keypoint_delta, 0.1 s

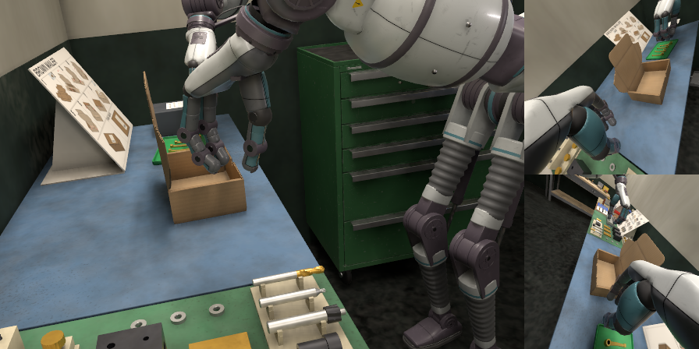R -144 250 1080, -1 100 0, -16 0 -99, 27, tips 21 34 153, 30 82 155, 6 82 154. L -57 213 594, 1 100 0, 90 -1 -44, 27, tips 21 -34 153, 30 -82 154, 6 -82 155. Base. Camera 1243, -3 38 92, 100 9 0

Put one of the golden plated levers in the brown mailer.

R459520525508500494493500507t500500500i500499500m499500500 L500500500495500503503500499t500500500i500500500 B500500500
